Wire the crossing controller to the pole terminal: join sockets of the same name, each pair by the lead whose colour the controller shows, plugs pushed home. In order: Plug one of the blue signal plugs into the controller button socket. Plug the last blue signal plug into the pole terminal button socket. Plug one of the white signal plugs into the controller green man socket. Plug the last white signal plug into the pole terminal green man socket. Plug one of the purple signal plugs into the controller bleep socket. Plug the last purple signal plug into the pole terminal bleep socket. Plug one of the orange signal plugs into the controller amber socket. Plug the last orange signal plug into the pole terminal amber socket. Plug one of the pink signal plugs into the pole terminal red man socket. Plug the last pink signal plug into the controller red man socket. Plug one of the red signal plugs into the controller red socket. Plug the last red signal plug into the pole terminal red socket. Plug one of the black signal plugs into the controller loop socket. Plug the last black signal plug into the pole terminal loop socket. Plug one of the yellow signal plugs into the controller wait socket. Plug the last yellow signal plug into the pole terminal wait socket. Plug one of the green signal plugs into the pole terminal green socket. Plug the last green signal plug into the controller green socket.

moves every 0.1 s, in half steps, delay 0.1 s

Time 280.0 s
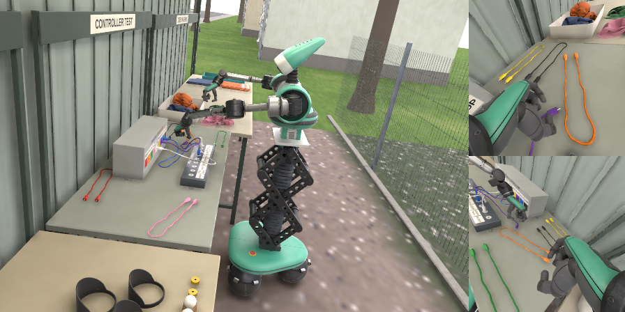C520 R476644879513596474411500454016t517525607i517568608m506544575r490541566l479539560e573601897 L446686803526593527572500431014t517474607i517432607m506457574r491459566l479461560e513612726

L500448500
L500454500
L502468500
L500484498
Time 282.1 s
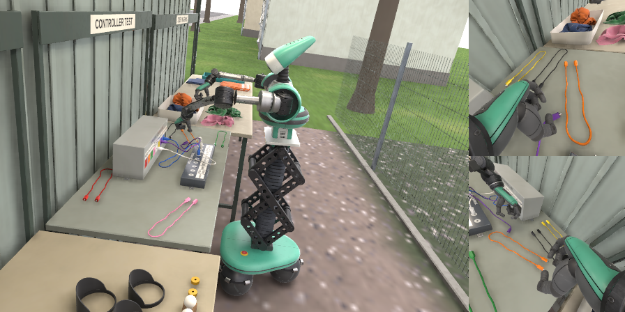C520 R462644877513596474411500454016t517525607i517568608m506544575r490541566l479539560e560601895 L446675803525593527572500431014t517474607i517432607m506457574r491459566l479461560e497596712

L516498503 B507502500
L510496502 B505501500
L506498500
hold
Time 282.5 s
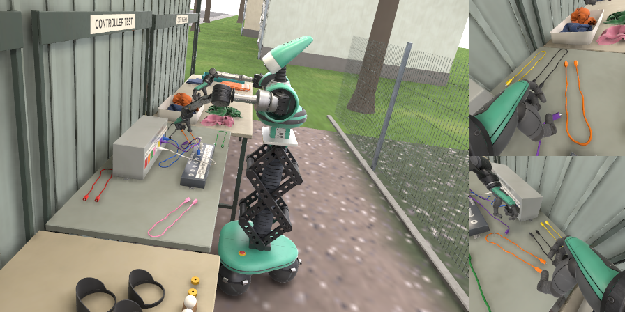C520 R459644877514596474411500454016t517525607i517568608m506544575r490541566l479539560e556601895 L446675803526593527572500431014t517474607i517432607m506457574r491459566l479461560e494593711

hold
hold
hold
hold
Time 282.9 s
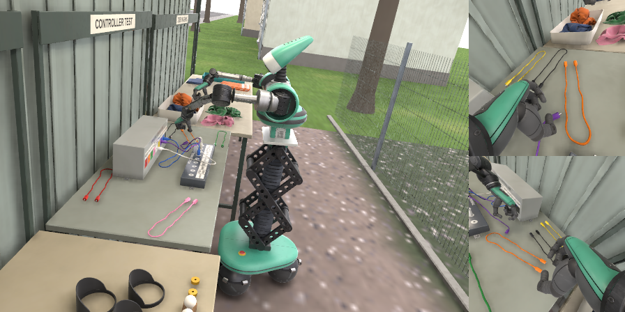C520 R459644877513596474411500454016t517525607i517568608m506544575r490541566l479539560e556601895 L446675803526593527572500431014t517474607i517432607m506457574r491459566l479461560e494593711

Le500508496
Le501526484
Le503538478
Le503546478
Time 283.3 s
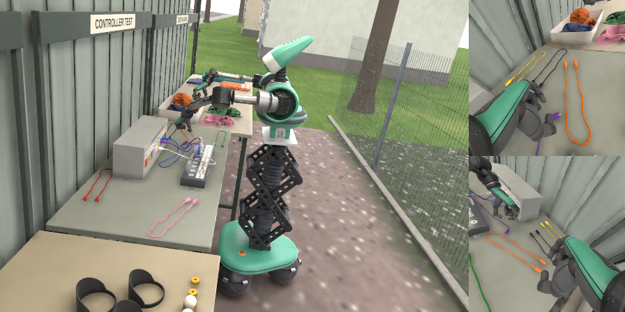C520 R459644877513596474411500454016t517525607i517568608m506544575r490541566l479539560e556601895 L446675803526593527572500431014t517474607i517432607m506457574r491459566l479461560e494595709

L498498498e505550480
Le509556482
Le511556485
L500498500500500502500e513560489
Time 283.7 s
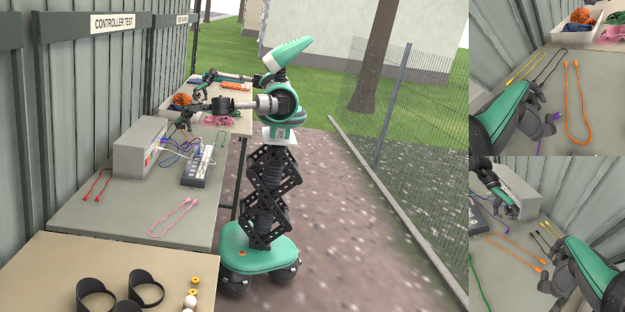C520 R459644877513596474411500454016t517525607i517568608m506544575r490541566l479539560e556601895 L446675803526593527572500431014t517474607i517432607m506457574r491459566l479461560e495606705

Le516564493
L498498498e520564497
Le522562503
Le525562511
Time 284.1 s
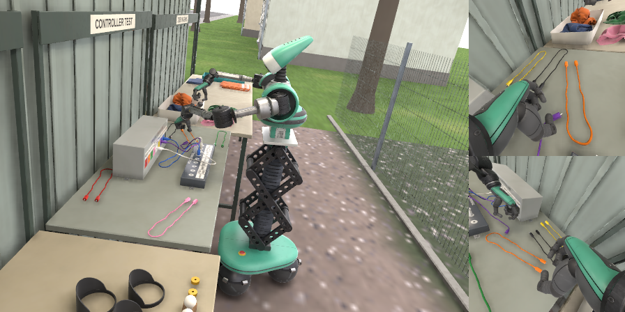C520 R459644877513596474411500454016t517525607i517568608m506544575r490541566l479539560e556601895 L446675803526593527572500430014t517474607i517432607m506457574r491459566l479461560e499618704

Le527562517
L500500500e529560521
L500500500e529556527
L500500498e523540521
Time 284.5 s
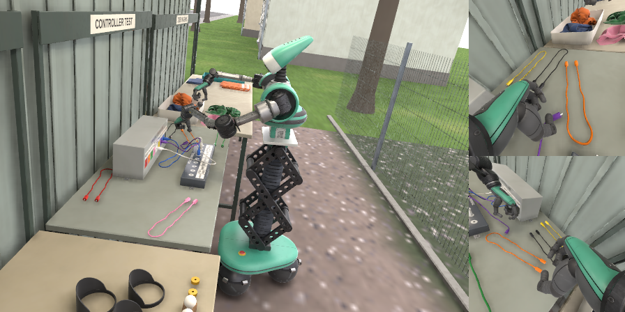C520 R459644877513596474411500454016t517525607i517568608m506544575r490541566l479539560e556601895 L446675803526593527572500430014t517474607i517432607m506457574r491459566l479461560e504631707

hold
hold
hold
L500496500496498504500
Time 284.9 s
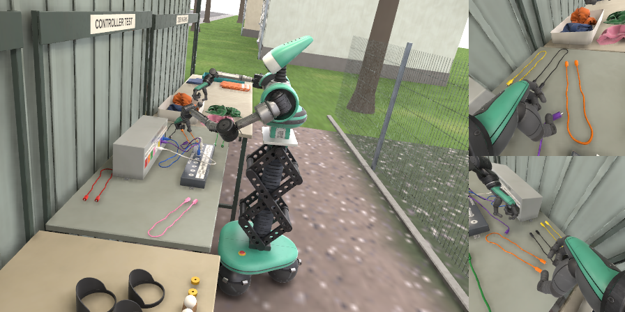C520 R459644877513596474411500454016t517525607i517568608m506544575r490541566l479539560e556601895 L446675803526593527572500430014t517474607i517432607m506457574r491459566l479461560e507636709

L500500502494498506500
L500524502490500508500
L502552502489500511500
L502570502
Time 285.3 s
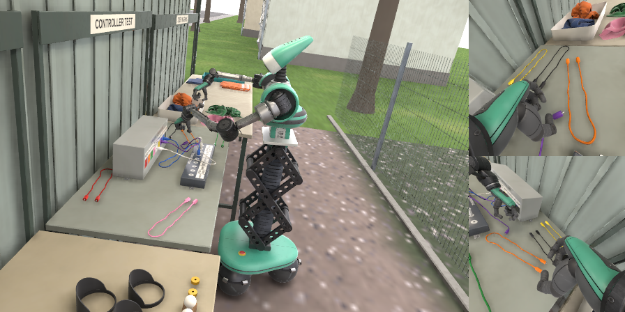C520 R459644877513596474411500454016t517525607i517568608m506544575r490541566l479539560e556601895 L446680803520596521572500431014t517474607i517432607m506457574r491459566l479461560e507637710

L502572500
L502556500
L500534500
L500514500
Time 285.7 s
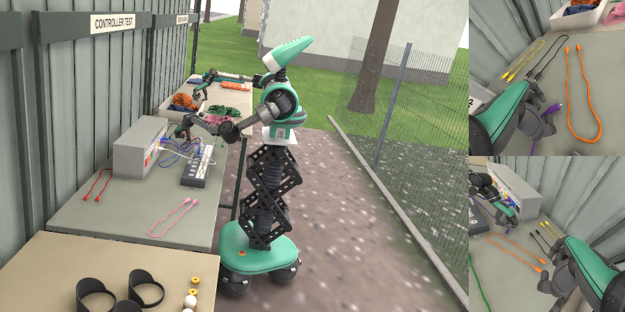C520 R459644877513596474411500454016t517525607i517568608m506544575r490541566l479539560e556601895 L446691803519596520572500431014t517474607i517432607m506457574r491459566l479461560e509640712

hold
hold
hold
L500500500502500498500
L500502504506500494500
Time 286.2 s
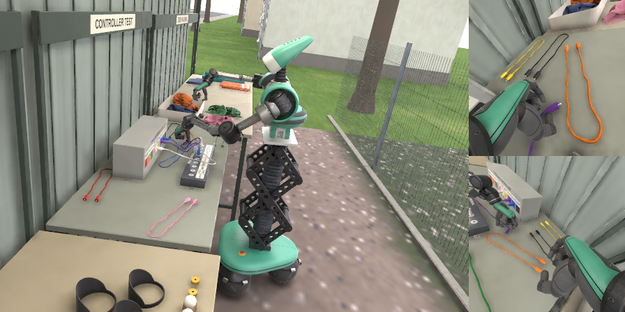C520 R459644877513596474411500454016t517525607i517568608m506544575r490541566l479539560e556601895 L446693803519596520572500431014t517474607i517432607m506457574r491459566l479461560e510640712

L500504506512502491500
L502506508513504489500
L502506506513504487500
L502506506513502487500
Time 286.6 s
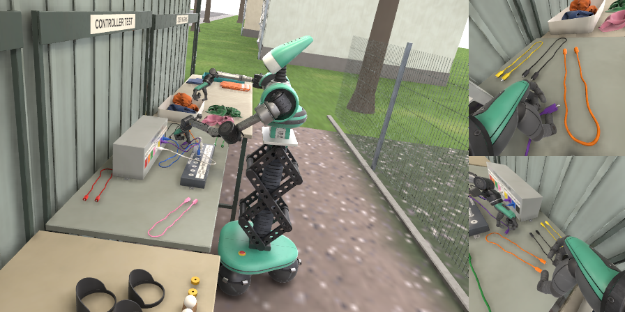C520 R459644877513596474411500454016t517525607i517568608m506544575r490541566l479539560e556601895 L447694805526593527571501430014t517474607i517432607m506457574r491459566l479461560e510641714

L500506506513502489500
L500508506512502491500
L500508504508500494500
L502510502
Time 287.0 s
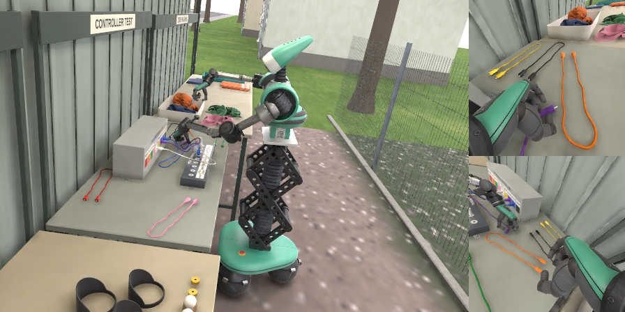C520 R459644877513596474411500454016t517525607i517568608m506544575r490541566l479539560e556601895 L447695806533588534570501429014t517474607i517432607m506457574r491459566l479461560e511641717

L500510500
L500510500
L500510500
L500512500
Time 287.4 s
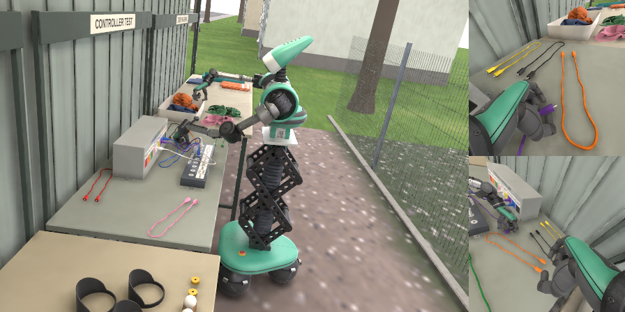C520 R459644877513596474411500454016t517525607i517568608m506544575r490541566l479539560e556601895 L447697806534587535570501429014t517474607i517432607m506457574r491459566l479461560e511642718

L500512498
L500510500
L500510500
L502510500
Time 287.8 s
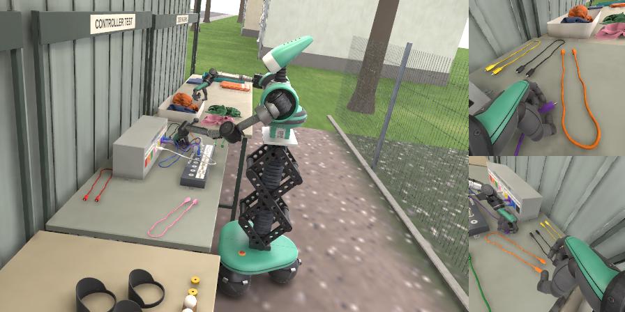C520 R459644877513596474411500454016t517525607i517568608m506544575r490541566l479539560e556601895 L447700806534587535571501429014t518474607i517432607m506457574r491459566l479461560e511642720

L500498500
Lt499500500
hold
L502500500
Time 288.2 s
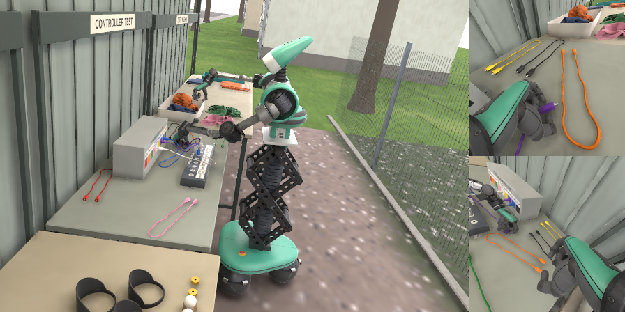C520 R459644877513596474411500454016t517525607i517568608m506544575r490541566l479539560e556601895 L447700806534588535571501429014t517474606i517432607m506457574r491459566l479461560e511642720

hold
hold
L500498500t500498500i500501500
L500496500t500495500i500504500
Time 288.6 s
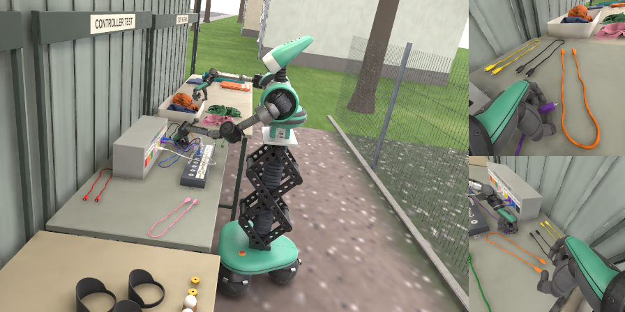C520 R459644877513596474411500454016t517525607i517568608m506544575r490541566l479539560e556601895 L447700806533588535571501429014t517473606i517432607m506457574r491459566l479461560e512642720

hold
Li500504500
Li500504500
Lt500499500i500505500
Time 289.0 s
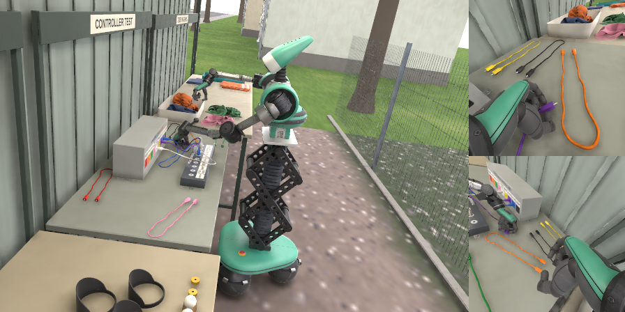C520 R459644877513596474411500454016t517525607i517568608m506544575r490541566l479539560e556601895 L447699806533588535571501429007t517468606i518437607m506457574r491459566l479461560e512642719

Lt500498500i500505500
Lt500497500i500505500
Lt501497498i501504498m500500499
Lt502487492i503512492m500500497r499500497l500500498
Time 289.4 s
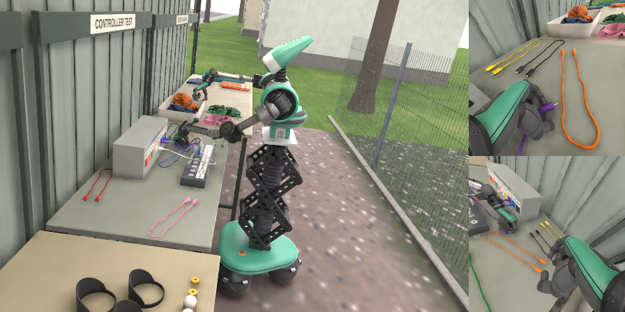C520 R459644877513596474411500454016t517525607i517568608m506544575r490541566l479539560e556601895 L447699806533588535571501429004t517468607i518441608m506457574r491459566l479461560e512642719

Lt503478486i504519486
Lt503477485i504520486m500500497r500500497l501500497
L500498500t504477486i503521486m500500497r500500497
Lm500500497l501499498
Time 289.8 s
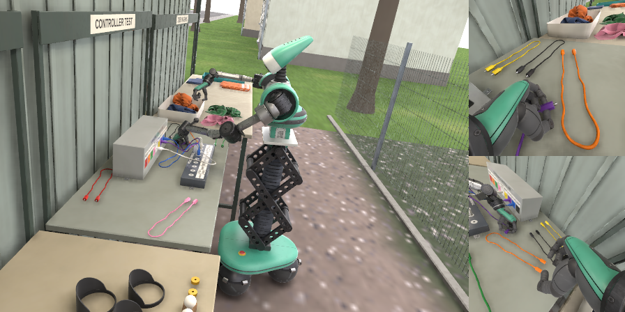C520 R459644877513596474411500454016t517525607i517568608m506544575r490541566l479539560e556601895 L447699806533588535571501429000t517465604i519442606m506457571r490459563l479461557e512642719

L500494500m500500497r500500497l500500498
L500484500i505522486m500500497r500500497l500500498
L500464498
L502436496t504477485m500500497r500499497l500499498
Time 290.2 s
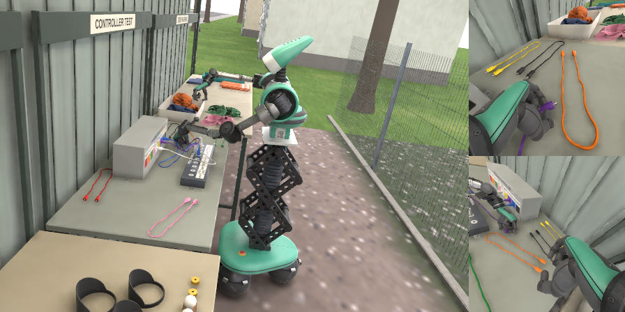C520 R459644877513596474411500454016t517525607i517568608m506544575r490541566l479539560e556601895 L447697806533588535571501429000t517465605i518442607m506457567r490460560l479460554e511642719

L504412494498502506500
L510402492491506522500
L517406489484510539500i505522485m500499498r500499498l500499498
L523418487480512547500
